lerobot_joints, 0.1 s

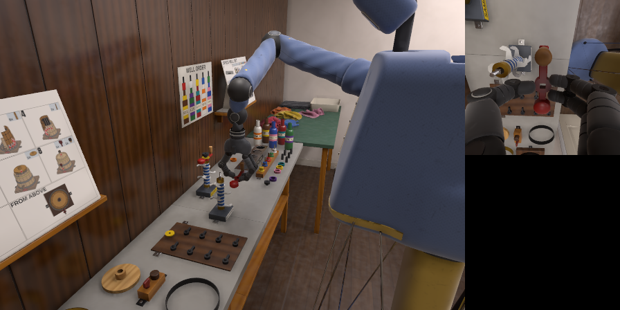R joints 108 19 -110 125 -69 6 5, 561 12 204, 0 0 -100, -99 -16 0, 21, tips 0 -24 158, 15 20 160, -15 21 160. Torso joints 750. Base. Camera 10 971 736, 48 -80 -36, -86 -51 -1
{"j1.pos": 108.2, "j2.pos": 19.0, "j3.pos": -110.2, "j4.pos": 124.9, "j5.pos": -69.0, "j6.pos": 6.2, "j7.pos": 4.5, "grip.pos": 14, "thumb_x.pos": 0.0, "thumb_y.pos": -23.6, "thumb_z.pos": 158.3, "index_x.pos": 15.2, "index_y.pos": 19.9, "index_z.pos": 159.8, "middle_x.pos": -15.2, "middle_y.pos": 20.6, "middle_z.pos": 160.2, "t1.pos": 749.9, "forward.pos": 0.0, "left.pos": 0.0, "turn_left.pos": 0.0}

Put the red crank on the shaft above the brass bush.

{"j1.pos": 109.6, "j2.pos": 18.7, "j3.pos": -110.0, "j4.pos": 119.5, "j5.pos": -69.6, "j6.pos": 9.6, "j7.pos": -0.5, "grip.pos": 4, "thumb_x.pos": 0.0, "thumb_y.pos": -21.0, "thumb_z.pos": 156.6, "index_x.pos": 15.2, "index_y.pos": 16.9, "index_z.pos": 159.8, "middle_x.pos": -15.2, "middle_y.pos": 16.6, "middle_z.pos": 159.2, "t1.pos": 750.1, "forward.pos": 0.0, "left.pos": 0.0, "turn_left.pos": 0.0}
